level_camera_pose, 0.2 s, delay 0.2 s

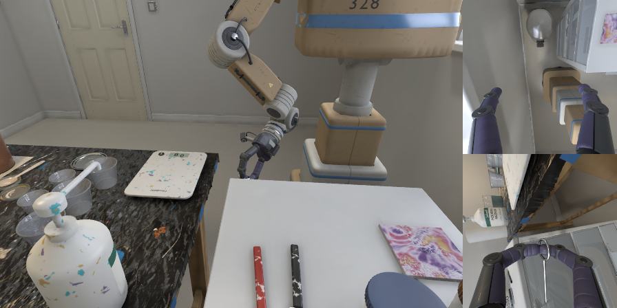R 22 393 557, -55 50 -67, 32 87 38, 0, tips 0 -8 130, 0 6 131. L 651 97 390, 0 100 0, -99 0 11, 126, tips 0 75 146, 0 -74 147. Camera 514, -1 49 87, 100 1 0
R506598389445550433532587538000t500500500i500500500 L663524347500600500401500511126t500500500i500500500

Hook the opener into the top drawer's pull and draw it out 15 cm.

R512598387445550433532587538000t500513490i500479485
